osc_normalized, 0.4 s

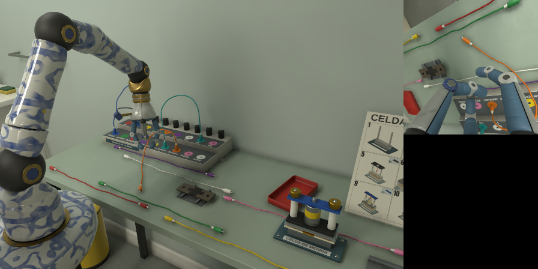R 470 -16 132, -19 -17 -97, 73 63 -26, 24, tips 0 22 119, 17 9 146, -17 9 146. Base. Camera -261 -752 626, 75 52 -41, 55 -83 -5

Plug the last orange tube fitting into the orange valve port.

[-0.168, 0.025, -0.375, -0.401, 0.483, -0.096, 0.65, 0.000, 0.000, 0.000, 0.000, 0.000, 0.000, 0.000, 0.000, 0.000, 0.000, 0.000, 0.000]
